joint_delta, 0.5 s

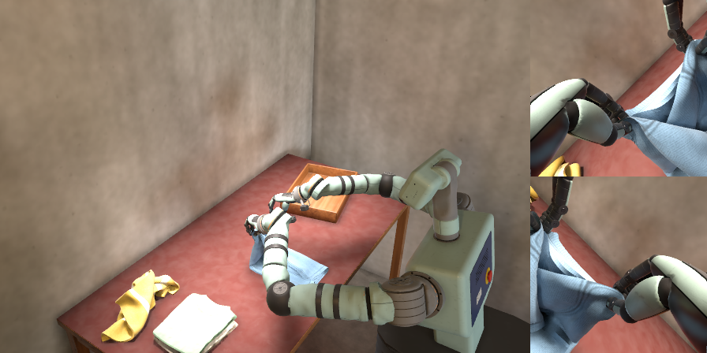R joints 81 45 -54 89 60 -71 77, 684 -73 158, 28 17 -94, 94 15 31, 0, tips 13 37 102, 17 48 105, 3 49 104. L joints 82 43 -55 89 59 -72 78, 683 60 159, 28 -17 -94, -94 16 -31, 0, tips 13 -35 103, 16 -48 105, 3 -47 105. Torso joints 178. Base. Camera -127 1127 1151, 50 -71 -50, -82 -57 -2

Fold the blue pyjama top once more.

R466521507586441473568500t502515493i500485494m500494497 L466523507586443475564500t502482491i500515494m500507497 B500500500
